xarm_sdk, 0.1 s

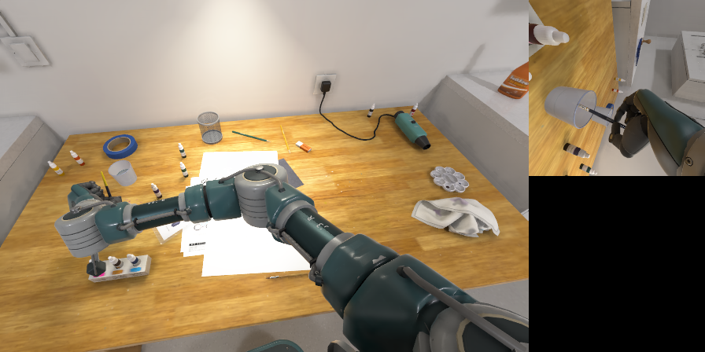R 578 261 113, 75 -32 -58, 38 92 -1, 0, tips 18 36 107, 19 53 109, 6 44 67, -10 41 60, -21 40 54. Base. Head -17 50. Camera 127 -23 614, 61 -19 -77, -29 -96 0
arm.set_servo_cartesian([578.1, 261.4, 113.4, -179.1, 54.8, 158.3])
arm.set_gripper_position(0)
arm.move_thumb(18.0, 36.5, 106.7)
arm.move_index(19.3, 53.0, 108.6)
arm.move_middle(6.4, 44.0, 67.4)
arm.move_ring(-9.9, 41.2, 60.2)
arm.move_little(-21.1, 40.1, 54.3)
base.move(0.0, 0.0, 0.0)
head.move(-17.0, 49.9)

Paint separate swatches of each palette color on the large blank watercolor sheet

arm.set_servo_cartesian([580.0, 258.1, 113.9, -179.2, 54.7, 158.3])
arm.set_gripper_position(1)
arm.move_thumb(18.3, 40.0, 104.9)
arm.move_index(19.0, 50.1, 107.3)
arm.move_middle(6.3, 43.9, 67.1)
arm.move_ring(-10.0, 41.3, 59.8)
arm.move_little(-20.7, 40.1, 54.2)
base.move(-0.1, -0.2, 0.0)
